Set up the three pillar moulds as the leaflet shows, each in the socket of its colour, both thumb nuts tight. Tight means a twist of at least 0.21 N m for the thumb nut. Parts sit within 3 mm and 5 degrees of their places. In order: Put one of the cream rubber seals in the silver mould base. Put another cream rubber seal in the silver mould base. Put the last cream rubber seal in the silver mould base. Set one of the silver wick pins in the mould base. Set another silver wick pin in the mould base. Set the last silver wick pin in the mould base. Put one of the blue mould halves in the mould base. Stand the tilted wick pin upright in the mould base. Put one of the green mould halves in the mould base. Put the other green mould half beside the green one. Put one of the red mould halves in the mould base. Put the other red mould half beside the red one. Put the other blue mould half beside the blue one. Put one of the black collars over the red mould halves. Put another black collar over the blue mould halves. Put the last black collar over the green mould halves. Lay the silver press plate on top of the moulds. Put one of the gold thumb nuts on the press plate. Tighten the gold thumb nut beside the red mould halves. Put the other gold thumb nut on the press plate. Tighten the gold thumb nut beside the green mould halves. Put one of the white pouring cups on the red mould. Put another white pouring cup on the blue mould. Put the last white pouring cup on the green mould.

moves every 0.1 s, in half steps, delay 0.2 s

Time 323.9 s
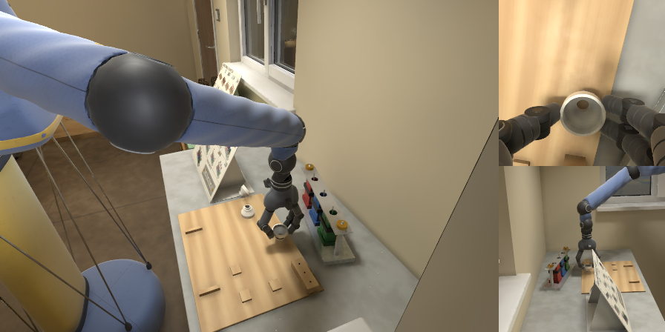C532 R522653416500600500590500544044t500465676i515532678m485532678e465520336

R553400575498516500500
R557402578498516500500
R561406582500518500500
R562416586500518500500e539452600
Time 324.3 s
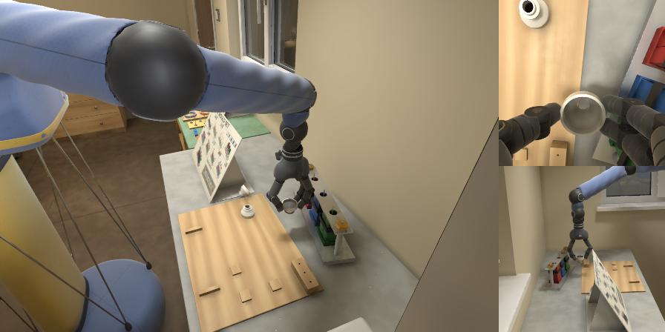C532 R531636428500600500594500535044t500466676i515532678m485532678e472512348

R566434592498520500500e542430628
R568452592498520500500e539422640
R559478580498518498500e528458624
R548496563500514498500e518500597
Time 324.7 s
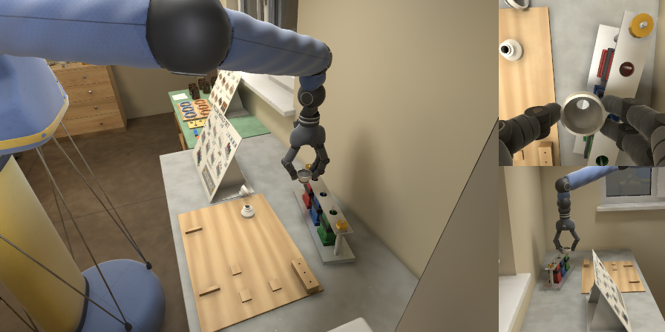C532 R544621446499600500597501522044t500466676i515532678m485532678e479499371

R527516538500508498500e510522565
R511520517
R500514506
hold
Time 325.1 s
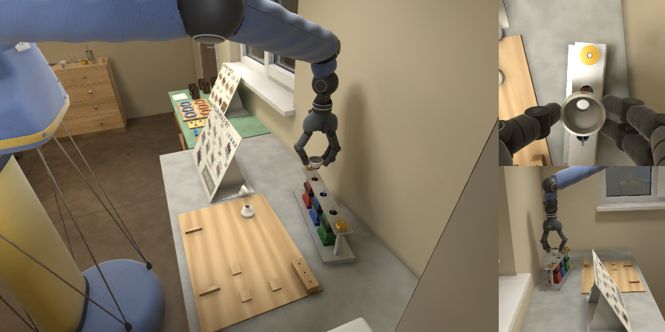C532 R553622458499600499599501514044t500466676i515532678m485532678e481499385

hold
hold
hold
hold
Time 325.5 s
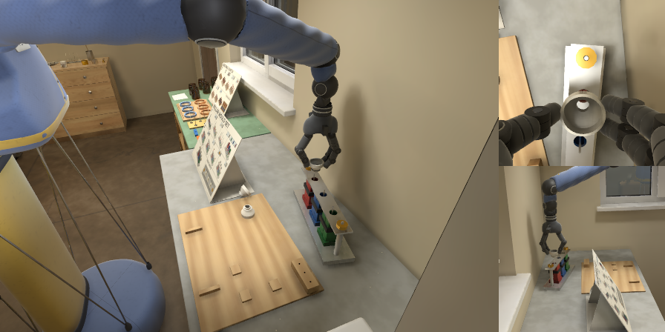C532 R554623459499600499599501514044t500466676i515532678m485532678e481500386

R498500500
R498504498502502500500
R498508498
R498512498
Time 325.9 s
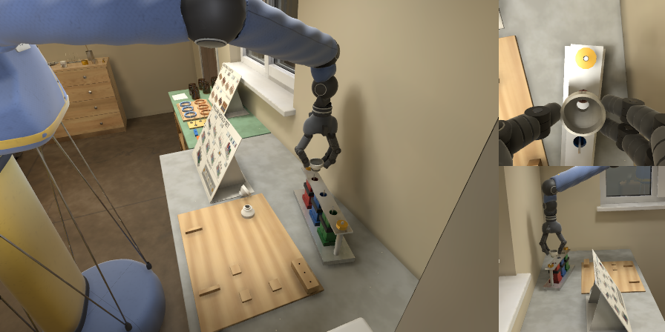C532 R554624458499600500599501514044t500466676i515532678m485532678e481501385

R498514502
R496516502
R496516500
R496516500
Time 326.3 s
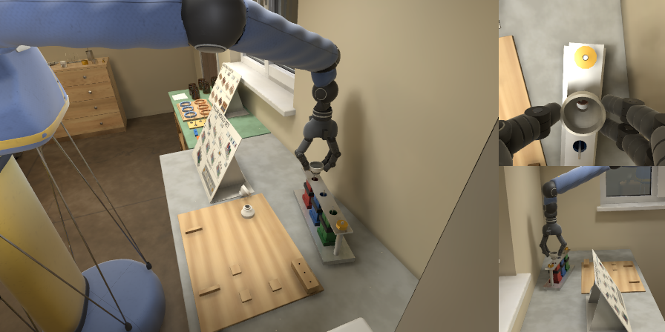C532 R554628458499600500599501513044t500466676i515532678m485532678e481503386

R498514500
R498514500500498500500
R496510500
R496508502
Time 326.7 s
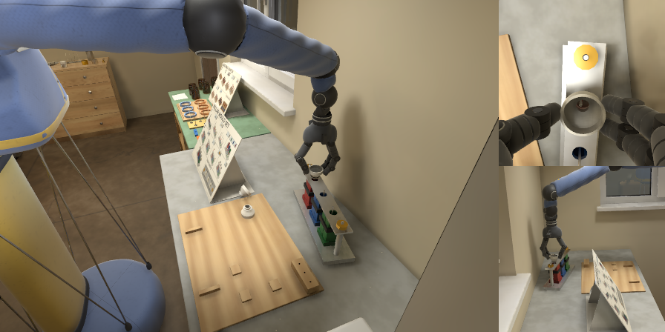C532 R554631458499600500599501514044t500466676i515532678m485532678e481505386

R496504502
R496502502
hold
R498498500
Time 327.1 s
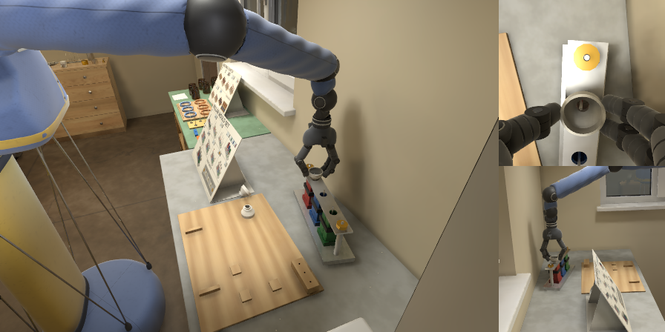C532 R554633458499600500599501514044t500466676i515532678m485532678e481506387

hold
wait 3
R496498502
hold
R496500500
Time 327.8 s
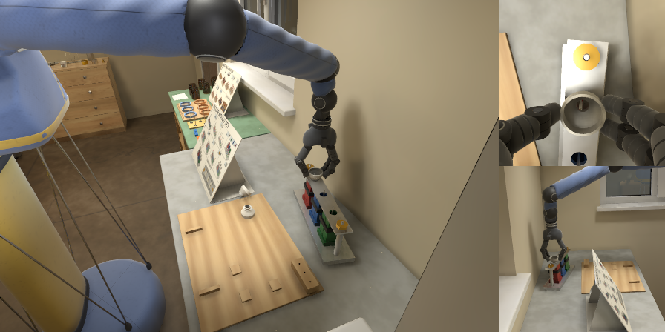C532 R554633458499600500599501514044t500466676i515532678m485532678e481507387

hold
hold
hold
Rt500502500i500498500m500498500
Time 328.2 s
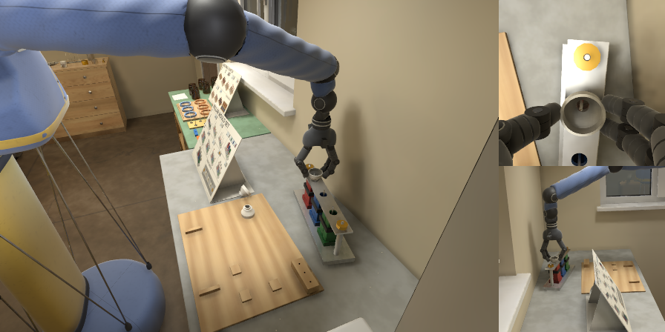C532 R554634458499600500599501514044t500465676i515532678m485532678e481507387

Rt500501500i500499500m500499500
Rt500499500i500502500m500502500
Rt500497500i500503500m500503500
Rt500496500i500504500m500504500
Ri500504500
Rm500504500
